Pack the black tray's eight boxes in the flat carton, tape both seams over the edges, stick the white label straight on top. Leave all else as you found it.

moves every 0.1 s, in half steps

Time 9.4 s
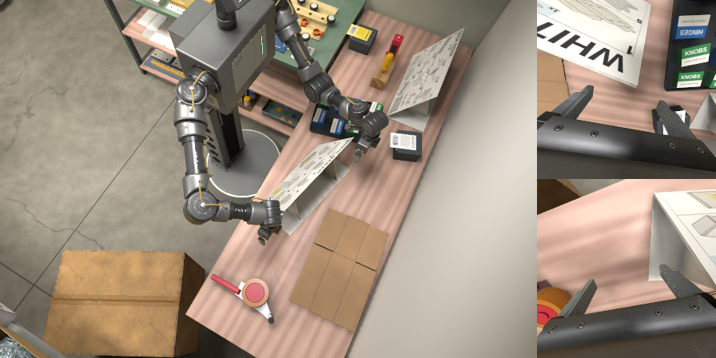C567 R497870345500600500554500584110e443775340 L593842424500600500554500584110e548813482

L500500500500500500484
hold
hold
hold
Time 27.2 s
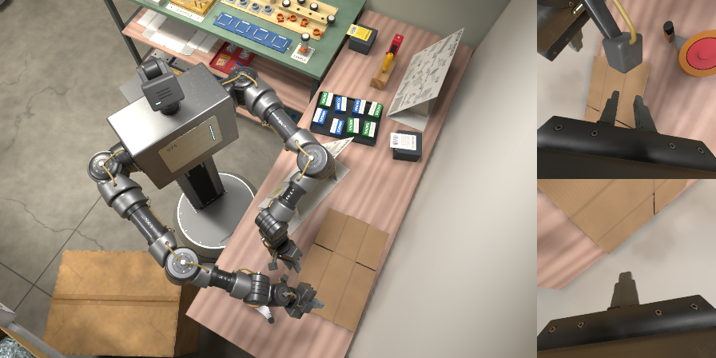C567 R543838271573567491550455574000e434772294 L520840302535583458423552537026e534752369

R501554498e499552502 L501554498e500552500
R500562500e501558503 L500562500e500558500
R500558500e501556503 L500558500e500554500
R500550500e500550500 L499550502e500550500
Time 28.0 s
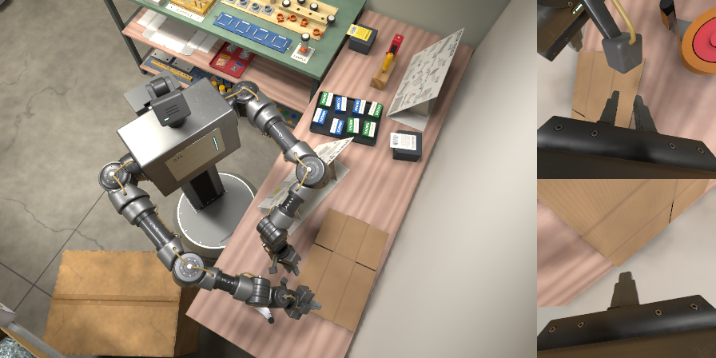C567 R543858271573567491551455574000e434792294 L520861302535583458423552537026e534772369

R500552500e500552500 L500552500e502550501
R500550500e500550500 L500550500e500550500
R500546500e498548499 L500546500e502548501
R500538500e497542496 L500538500e502542501
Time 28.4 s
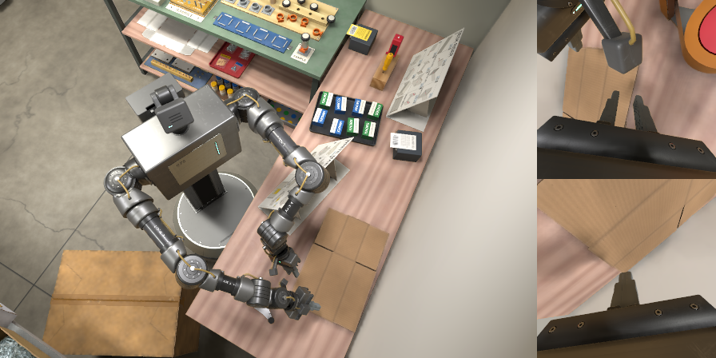C567 R543868271573567491550455574000e434801294 L520870302535583458423552537026e534781369

R500526500e497530496 L500526500e504528502
hold
hold
hold
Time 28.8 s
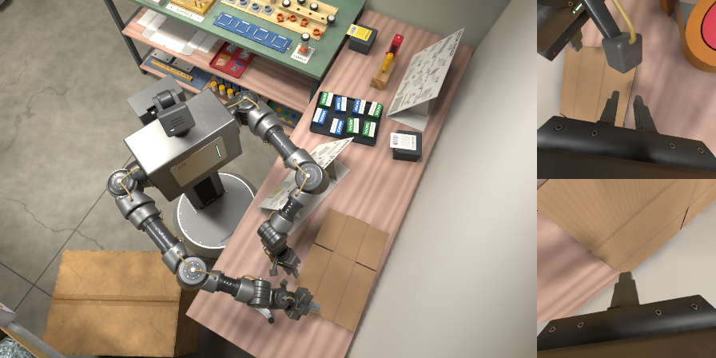C567 R543870271574567491551455574000e434805294 L520872302535583457423552537026e534785369

hold
hold
R504542500494494499500 L509524500
R507576499487488499500 L518546500503498499500
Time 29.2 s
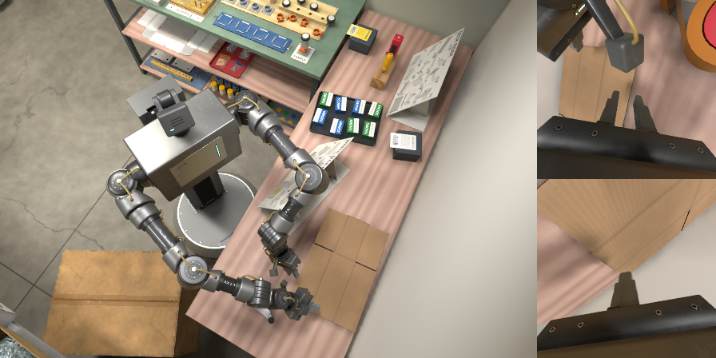C567 R543871271574567491550456575000e434806295 L520873302535583457423552537026e534785369

R507590499487486500500 L526564501504496500500
R508564497489492499500 L525560499504496500500
R503544499496496500500 L518550500
R499532502 L510536498
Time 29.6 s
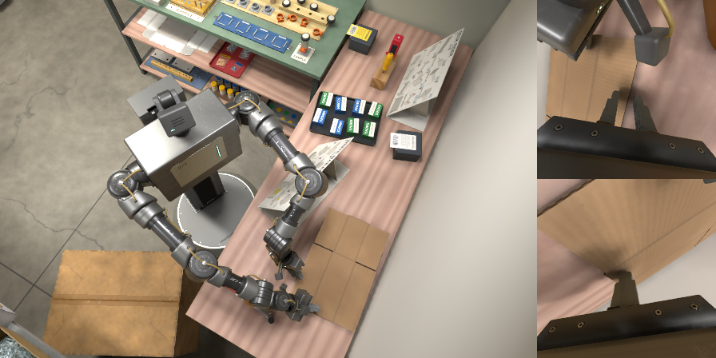C567 R544886271574566491544461581000e439816302 L525885302536584461422551537026e534793369

L505518498
R499512502
hold
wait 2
R497514501 L509504495
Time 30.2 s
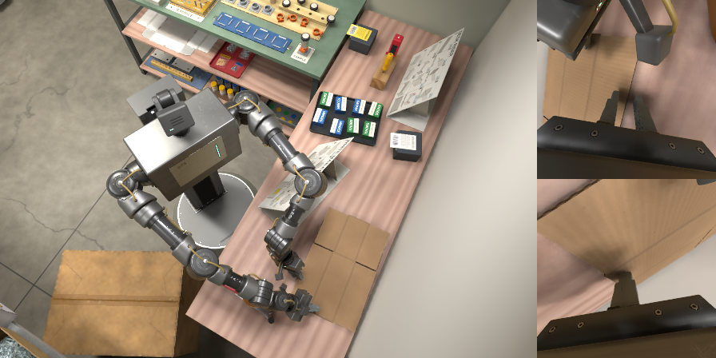C567 R544886271575566491544461581000e439818303 L525886302536584460422551537026e534795369

R497518501 L517502492
L522502491
L520502490
L512494493499500497500
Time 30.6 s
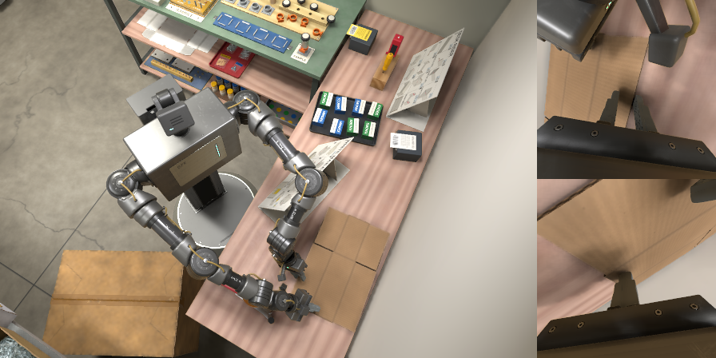C567 R545886271575565491544461581000e439818303 L528886300536584460422551537026e535795369

R497518501 L507484494496500494500
L507472494494500489500
L511464492493500486500
L516458490491500481500
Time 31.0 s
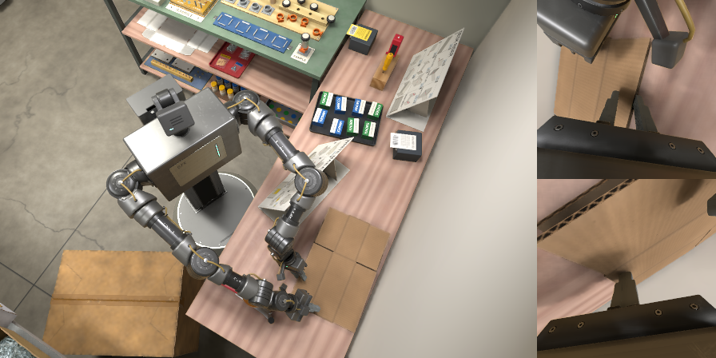C567 R545886271575565491544461581000e440818304 L529882300541581458425556536027e534793369

L519456489490500480500
L524458487488500474500
L524468487488500474500
L529484485489500473500
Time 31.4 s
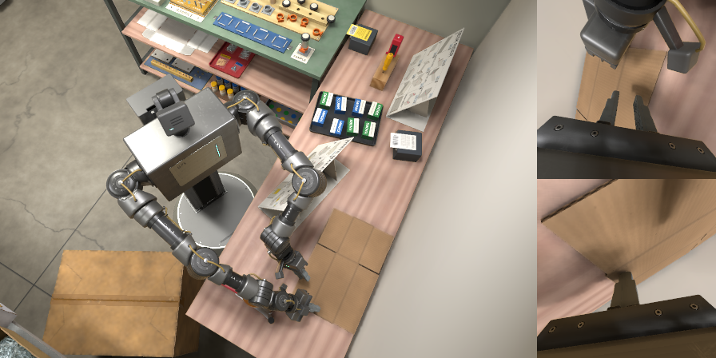C567 R545886271576565491544461581000e440818304 L532875299551573454433567532026e532789367

L532504484489500477491
L529522485493500486500
L526530488496500494481
L515528492
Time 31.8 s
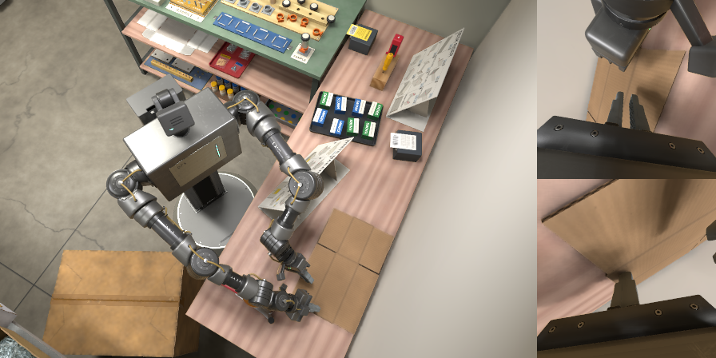C567 R545886271576565491544461581000e440818304 L538876296559562449442577527005e530793366

L506524496500500500495
L501514498
L498510499501500503500
hold
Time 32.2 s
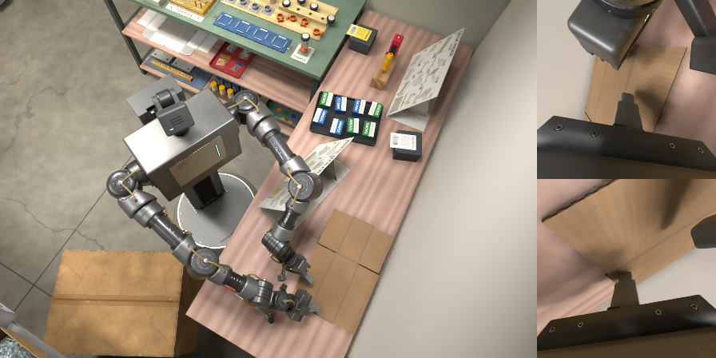C567 R545886271576565491544461581000e440818304 L538879296559562449442577527000e529795365

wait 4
L502504496
hold
hold
hold
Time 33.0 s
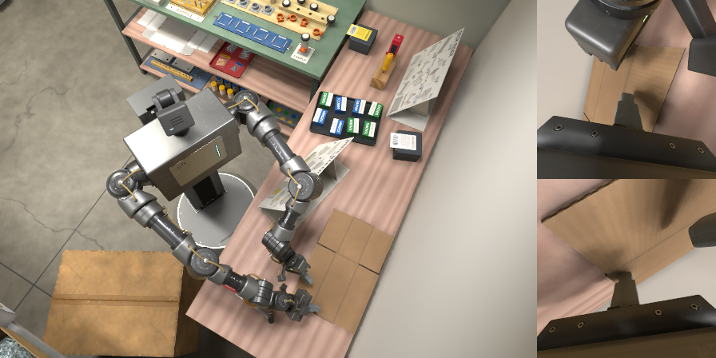C567 R545886271576565491544461581000e440818304 L538879295559563449442577527000e529795365

R497520501 L473502514509504518521
L448502531517508534527
L441510536522508543500
R496520505 L456526528521506541500
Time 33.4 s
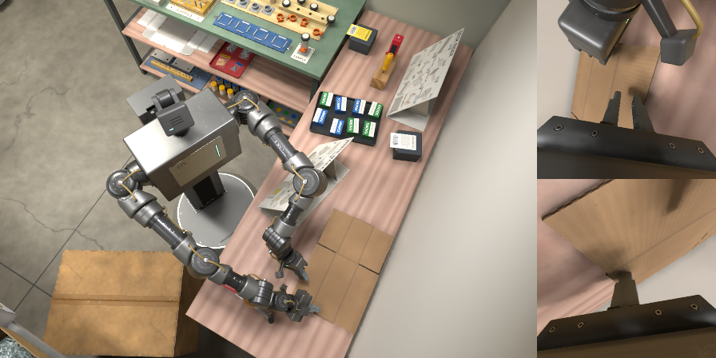C567 R545886270576565491544461581000e440818304 L532879299549573452433566534021e534791369

R496522503 L479538512515502529500
L497538501508502515500
L508528493504500506500
L519516489
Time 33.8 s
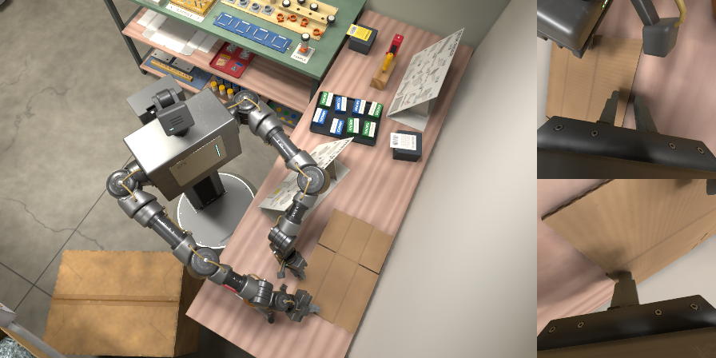C567 R545886270576565491544461581000e440818304 L528886302535584458424551540027e537794371

R496524505 L521508488
L523504489
hold
L512504493
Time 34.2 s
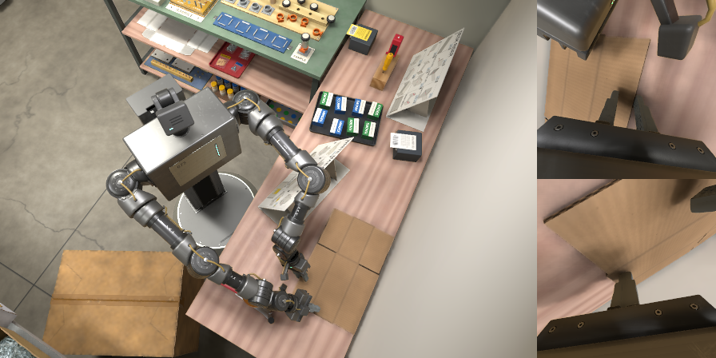C567 R545886271576565491544461581000e440819304 L531886300534585459424551541028e537795371

hold
hold
L511494492497500496500
L512484493495500491500
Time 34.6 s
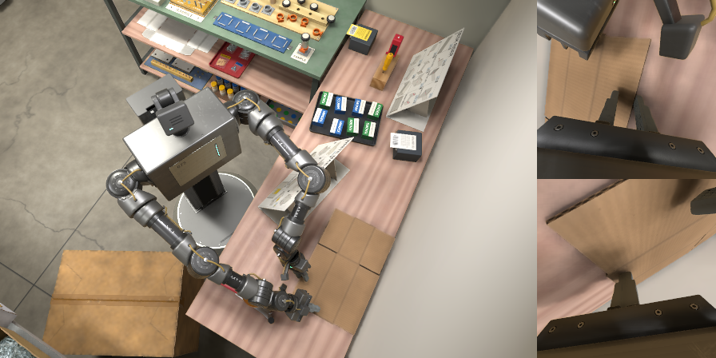C567 R545886271576565491544461581000e440819304 L531886300534585459424551541028e537794371

L513472491493500488500
L512468488492500485500
L515464487490500484500
L518462486489500481500e490474489
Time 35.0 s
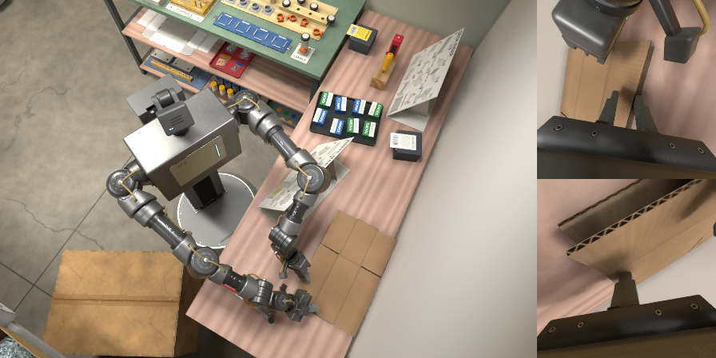C567 R545886271576565491544460581000e440819304 L532880300541579455429559539028e537791371

L522462486487498476500
L530462483484498473497
L534478480485500471500
L538496480486500473489
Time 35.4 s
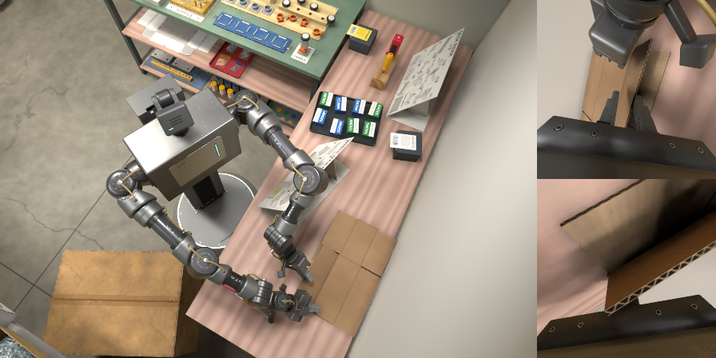C567 R544886270576565491544460581000e440819304 L536874297553567448440573533020e534788369

L535516481491500482500
L532528484495498491490
L523528489
L517522492498498499493
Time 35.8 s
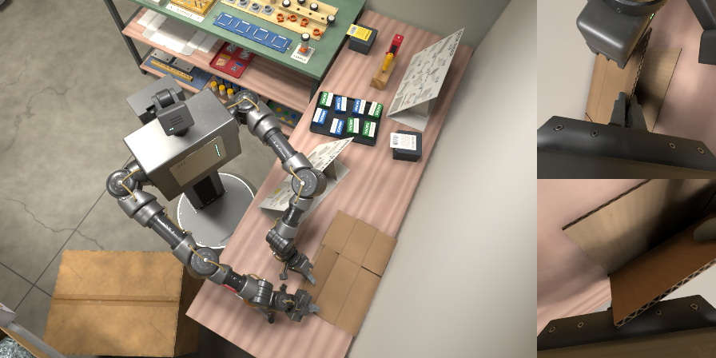C567 R545886271576565491544461581000e440818304 L540878295557563447444577531004e532792367

L506514496
L506512496
L506512496
hold
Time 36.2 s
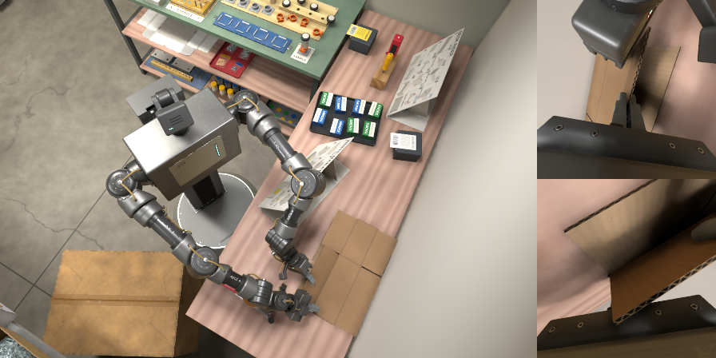C567 R544886271576565491544461581000e440819304 L540878295558562446445578530003e532793367

hold
R495492496 L505510498
R491460487 L503504499
R481424469e462432440 L503488499
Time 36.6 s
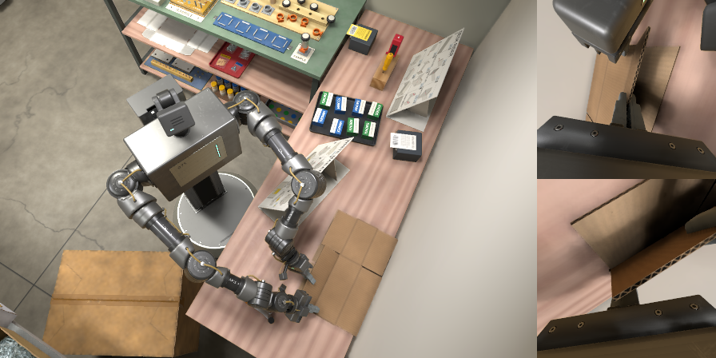C567 R544884270575566491544461581000e438816301 L540878295558561446445578530003e532793367

R469400459e454420434 L497466501501500507500
R452388447500500500500e442414431 L495440502503500508500
R444384440 L494420504505500509500
R436390434 L495406502506500511500
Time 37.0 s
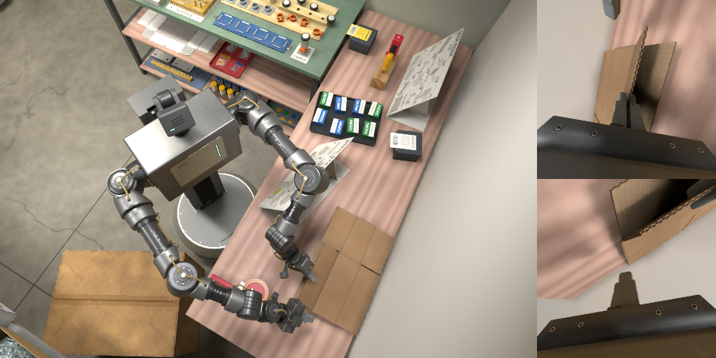C567 R536864261575566491545461581000e427801288 L540869296556564447442576531003e534786369

R433396435 L497398501508500515500
R432406442498494499500 L497392501508500515500
R433416455495486497500 L492386503505500513500
R432446479488472492500e419466462 L486382502498500508500
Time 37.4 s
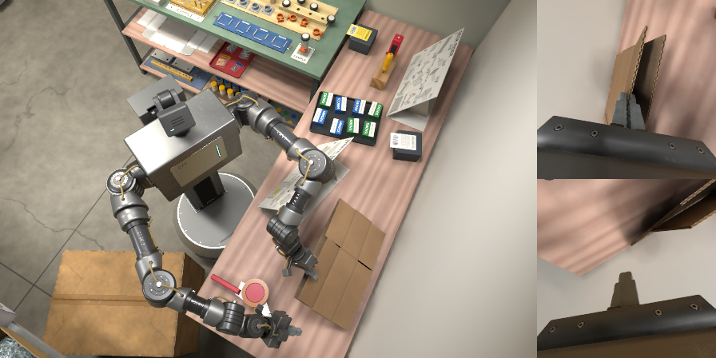C567 R522844249576565494540462584000e414789280 L538846296549572450435568534003e537771373

R433472502482458487500e413484464 L479380501492498503500
R431492514478450485500e415498469 L478378501489498499500e482418520
R430494518475448482500e420504473 L477378502490498498500e469404523
R428492517472450480500 L477378502490498498500e468404527
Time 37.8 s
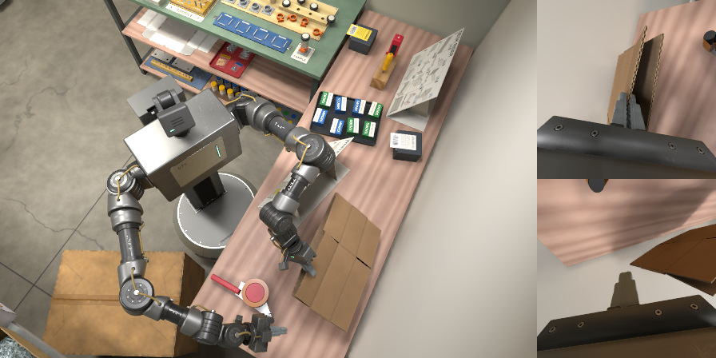C567 R509842251582557509508473596000e398787274 L534824296549569446434569529003e534755378

R424490515468450478500 L476376504487498499500e461402530
R422488510466454478500 L476378504487498500500e462410533
R419486504465456477500 L477378502484496501500e465418537
R419484499461460475500 L478378501483494503500e472434536
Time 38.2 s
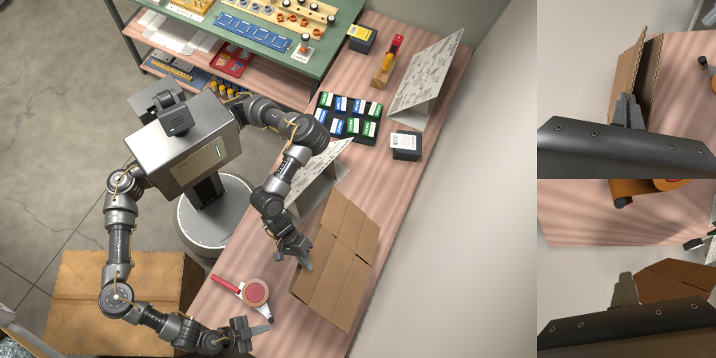C567 R496840253584550520480494598000e383787271 L530803297549565442433570522003e528738384

R418484497458462476500 L478376499482494505500e466434539
R417484494456466475500 L480374500480492506500e460430543
R418482495455468474510 L478376501476490509500e461436541
R419480493452470475509 L478378501474488512500
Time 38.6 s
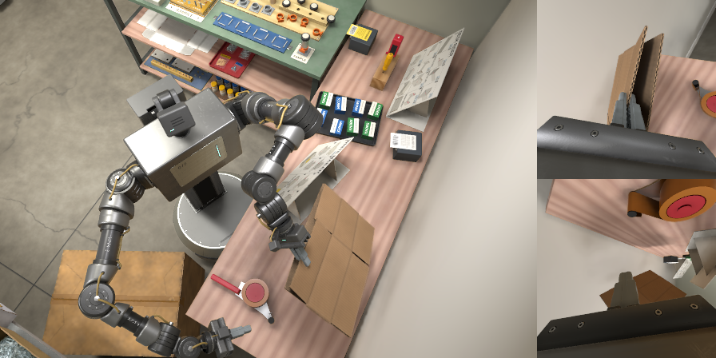C567 R480837252586543527460526588000e368785271 L526780297549560436428569509003e521726392

R424482493452472475540 L480382500473486516500
R429482491449474476533 L485388499469482523500
R431484492449476476540 L485394499464478529500
R435482492447476477540 L487410500464474534500
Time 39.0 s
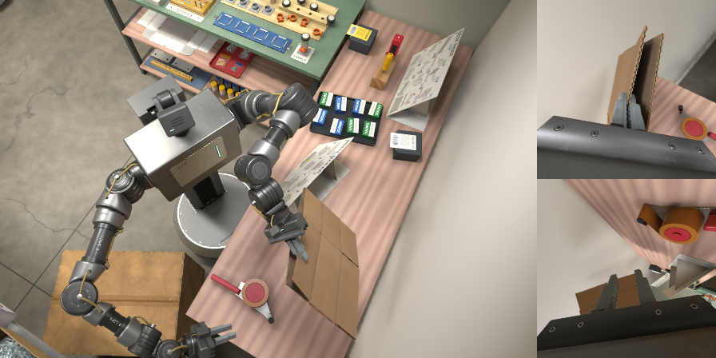C567 R466833251588539528453558566029e356783273 L523759297548554431418556488003e518720398

R439484493446476479540e446494512 L488426501465474537500e483480518
R443484495446478479540e448496513 L490450502468472540500e487484514
R446486497448478480500e449502514 L493468506469472543500e489484515
R452486499448478480500e454500514 L494488508472470544500e494490513
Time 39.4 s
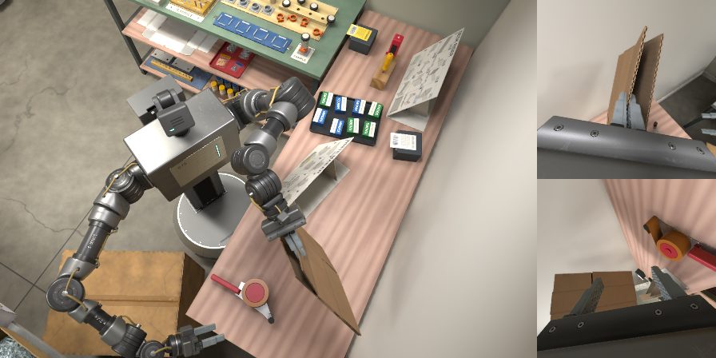C567 R455830250589537528455582534084e346782275 L520748297547552428412528463003e515717400

R456486499445478481500e458502513 L497500512476470546500e500496509
R461488504445478481500 L498514514479468545500e503500504
R463490504445478481500e465500512 L497524516480468546500e501496507
R468492507447478482500e468502511 L496536518483466545500e494490513
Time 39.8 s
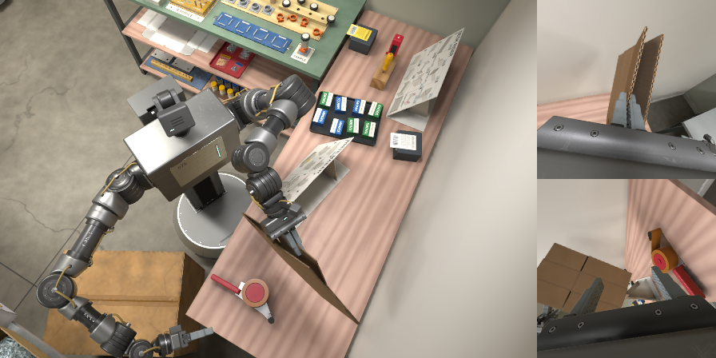C567 R447828250589536528465593492084e339782278 L520751300544556430420490441003e516716402

R470492508445476481500e471500511 L496542522487464547500e498494510
R474492512444476483500e475502510 L496550527489462546500e503500504
R478492514446476483500 L496556527491462547500e504502502
R483494516447476482500 L497564530495460544500e504504495
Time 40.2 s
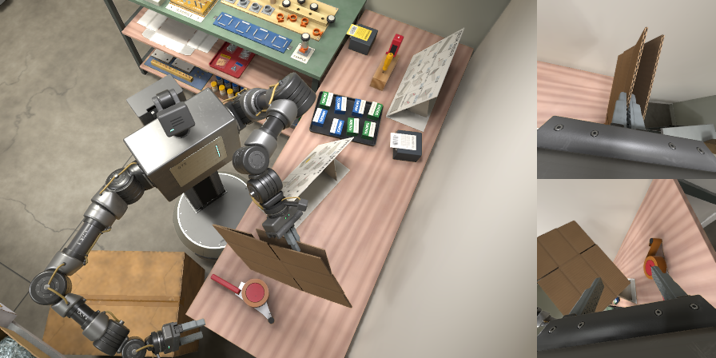C567 R442827253589536528479587455084e333782280 L519761304542565437443464426003e516715403

R484496519447474482500e483500508 L496568531497458543500e503504495
R486496520447474482500e483504508 L495572535500456542500e502504492
R488498521447474482500 L491578538501454540500e502508490
R493498525447474482500 L490578540503452537500e497506488
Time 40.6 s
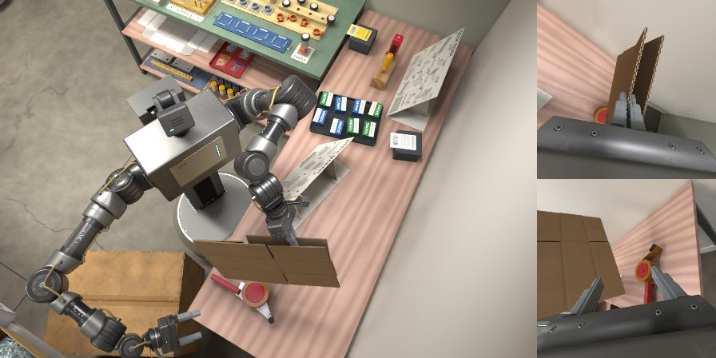C567 R440826256588536530496570428084e330782281 L518773310540575447473454415003e516716402

R496500527449472481500e491502505 L491580542506450534500e494506484
R500500529449472481500 L492582545510448531500e486502482
R500502529449472481500 L489584546511448529500e489508477
R501502531449472481500 L489586548512446526500e498518471
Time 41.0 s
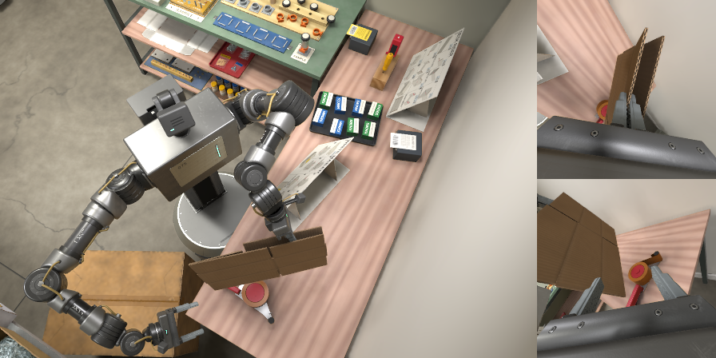C567 R439826262587536534520537409084e329782282 L516790319538586467517458411003e514717398

R503502532449470481500e500498500 L485586550512446526500e501522470
R505502531449470482500e500502500 L487588551515446525500e503522470
R503504530450472483500e501500498 L489582548513448524500e510524474
R501502521466480488500 L491556533510466516500e513520482
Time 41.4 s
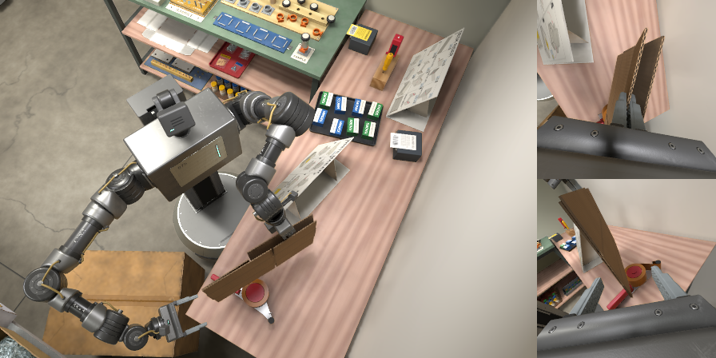C567 R440827267584538538540503408084e329782282 L514806328532594487552471420003e515722392

L493524514505484509500
hold
hold
hold
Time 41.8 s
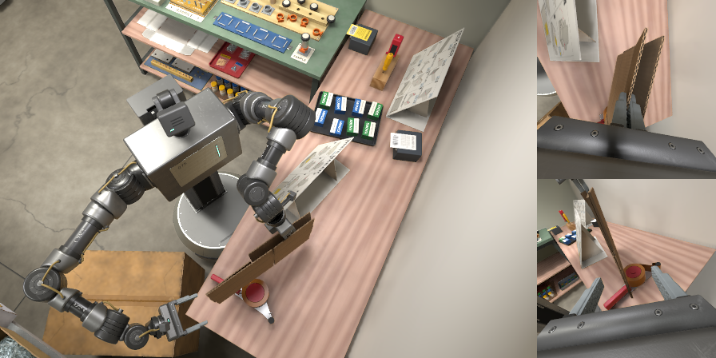C567 R440827268584539539542500409084e329781282 L513808329531595490556473421003e516723391

hold
L502498501497500501500
R499498502 L501496503
R497498501
hold
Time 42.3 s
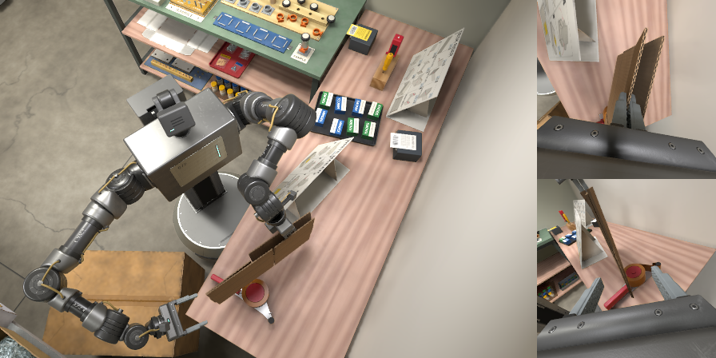C567 R440827268584539539542500409084e329781282 L514808329531594489556473422003e516723391

hold
L500498500499500502500
hold
R520498509
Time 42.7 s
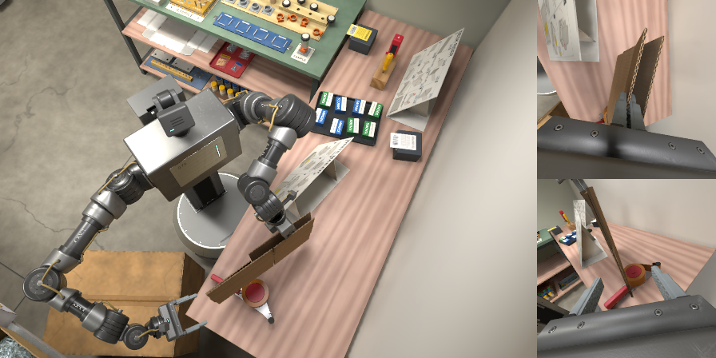C567 R439827268584539539542500409084e329781282 L514808329530595489556473422003e516723392

R552498525
R580500536
R591500532 L500500500
R585500507 L500500500498500499500
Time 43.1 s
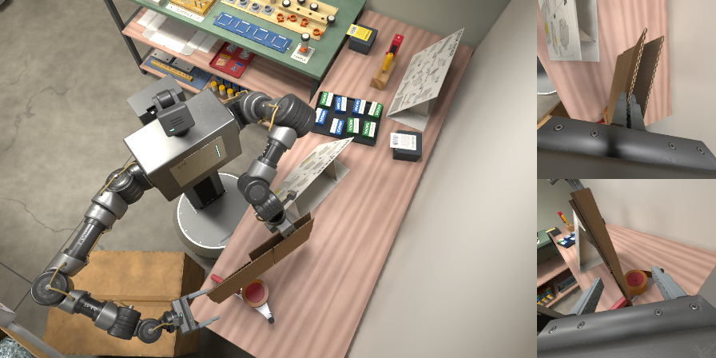C567 R452827273583539539542500409084e337781278 L514807329530595489556473422003e516723392

R574498469 L499500502496500498500
R568500441e582500477 L496500503495500497500
R571500434e587500479 L496500503495502497500
R578500442e593504482 L496500503494504499500
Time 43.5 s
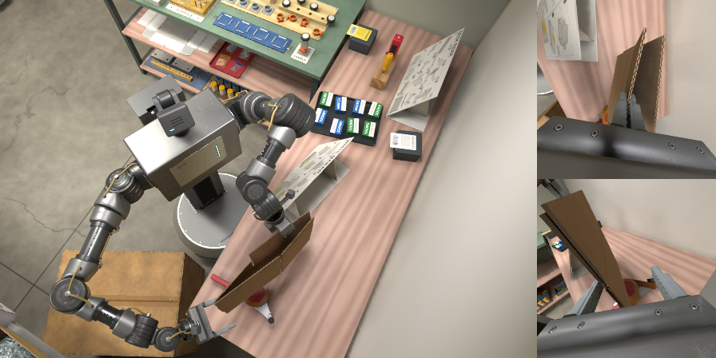C567 R465827264583539539543500410084e353781274 L513808330533594487556470423003e516723392

R587500452e595510485 L498500504494504499500
R592498464e595514490 L498500504494504499500
R595500476e597510495 L496500503494504499500
R598500489 L495500502494504499500
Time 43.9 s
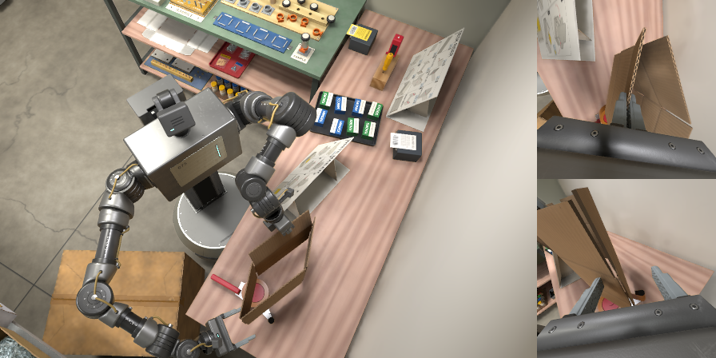C567 R482827257583539540543500410084e371783271 L513808330535592484556466424003e516722393

R598500502 L496500503495504497500
R600498514 L496500503495504497500
R595498527 L496498503495504497500
R590500538 L496498503494504499500
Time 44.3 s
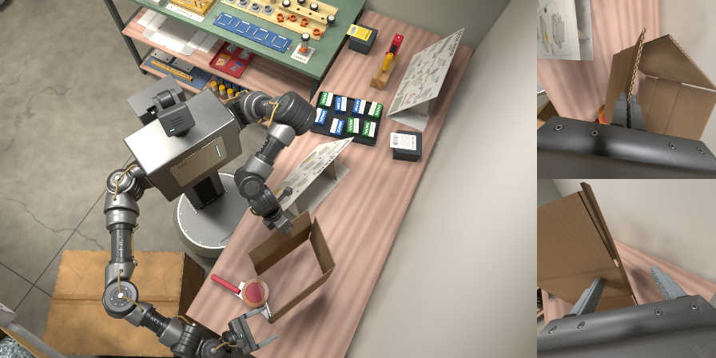C567 R500827258583539540543500410084e388785272 L513808331537591481554463425003e516722393

R583500548 L497498501
R577498561
R569500570
R558500574
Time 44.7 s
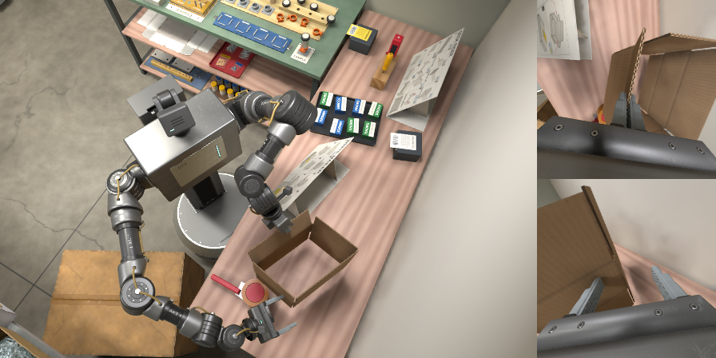C567 R515827268583539539542500409084e399786275 L513808331537591480554462425003e517722394

R547500573
R536498565
R523498550
R511506523 L500506504500500500500
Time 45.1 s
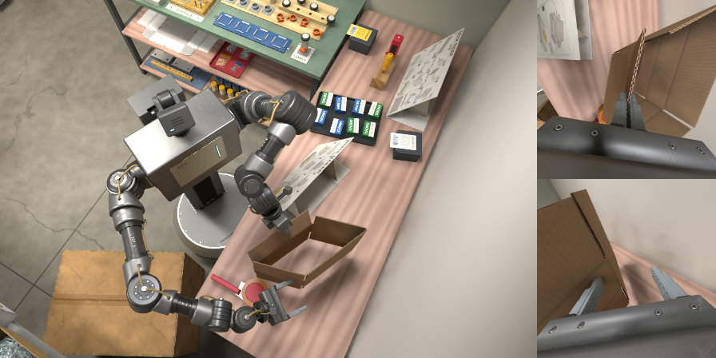C567 R523827281583539539542500409084e404785276 L513808331536591480554462425003e517722394

R500518491501498498500 L502518514500498500500
R487532463501494498500 L505532527500494500500
R473546445500490500500 L510544536498492499500
R471554449500492500500 L510552536498492499500
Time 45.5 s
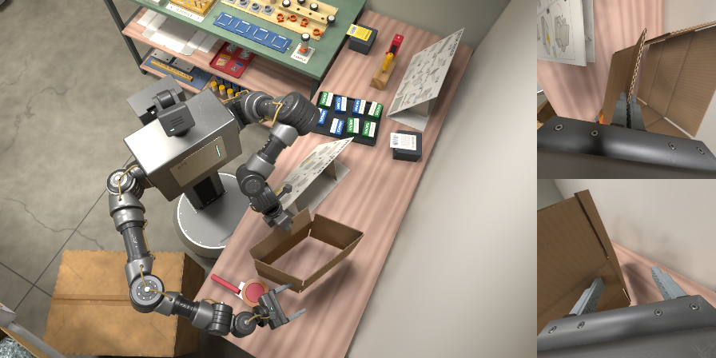C567 R521832276582538542545500411084e405789276 L514813335537591481556462427003e520724393

R478560467500494500500 L507558528
R487558485 L501558516500498500500e508524477
R494556495 L499554506
R498546499 L499544502
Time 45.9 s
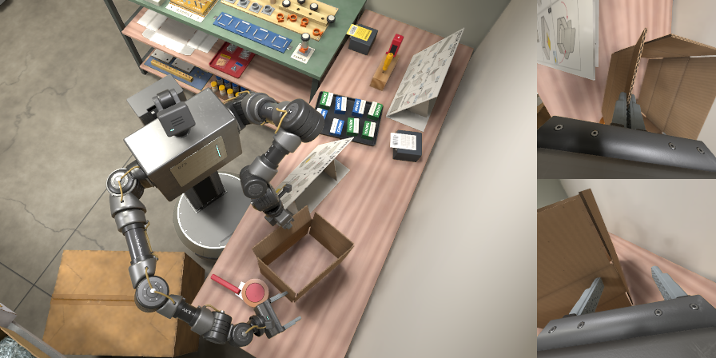C567 R518843271581538544548500412084e406796277 L515824339538591482558461428003e522728390

R499534502 L499532502
R494518495 L500518500500500500513
R481506484
R472502476 L502508501502500501523
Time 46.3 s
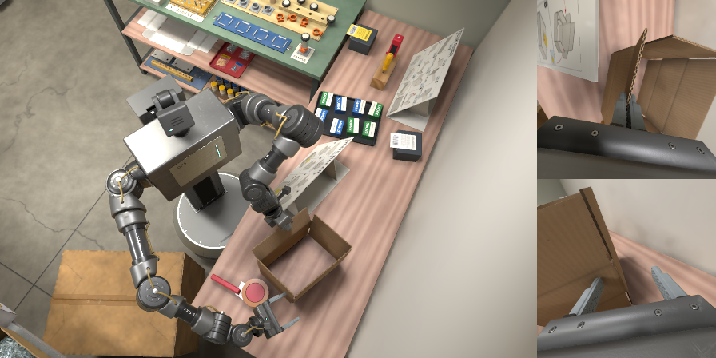C567 R516847270581538544548500412084e405799277 L514828339539590482558461428010e522731387

R474502476
R476494480 L495486502
R476482480 L482460509
R475470482 L471432515
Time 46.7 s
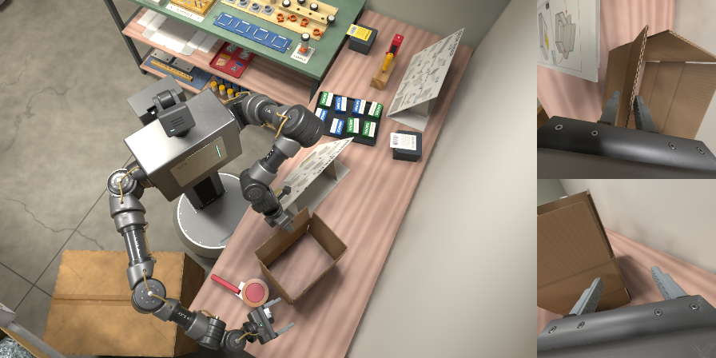C567 R512847267581538544548500412084e402799275 L514828339538591482558462428026e522729388

R474464481 L465414519
R479470483 L468426516
R487484490 L482458509
R497496496 L495488502
